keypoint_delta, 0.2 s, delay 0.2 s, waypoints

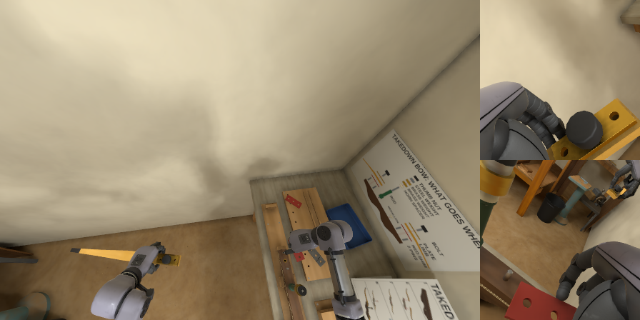R 236 828 75, 1 100 0, -99 1 -17, 18, tips 16 23 109, 23 68 109, 5 44 64, -12 42 57, -28 39 53. L -323 794 33, 0 100 0, -9 0 -100, 33, tips 15 -23 124, 23 -71 126, 5 -71 125, -12 -43 56, -28 -40 51. Base. Head 0 58. Camera 968, 0 85 53, 100 0 0

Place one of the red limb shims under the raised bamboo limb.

R454522462483501494512500508t500502499i500495498m500500500r500500500l500498501 L500499500501501514498500486t502481495i500509498m500510497r500500500l500500500 B500500500
